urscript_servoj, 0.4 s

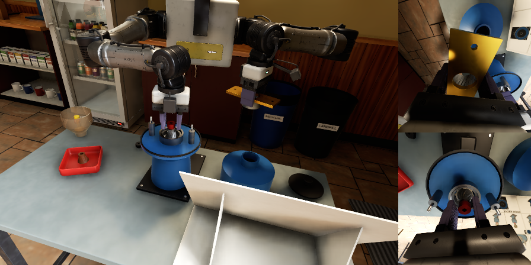R joints 84 18 -81 79 83 -96 58, 592 -55 215, 0 0 -100, -3 100 0, 32. L joints 94 41 -87 105 95 -95 -61, 510 179 275, 0 0 -100, 82 -58 0, 58. Torso joints 253. Camera 1156 25 552, -84 0 -54, -4 100 6
servoj([1.4691, 0.3134, -1.4146, 1.3763, 1.4526, -1.6774, 1.0154]) # right
rq_move(168) # right
servoj([1.6477, 0.7173, -1.5116, 1.8345, 1.6527, -1.6619, -1.0639]) # left
rq_move(99) # left
set_torso([0.253])

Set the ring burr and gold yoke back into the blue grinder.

servoj([1.4766, 0.3136, -1.4278, 1.3740, 1.4595, -1.6677, 0.1136]) # right
rq_move(169) # right
servoj([1.6485, 0.7165, -1.5108, 1.8330, 1.6531, -1.6626, -1.0646]) # left
rq_move(128) # left
set_torso([0.254])
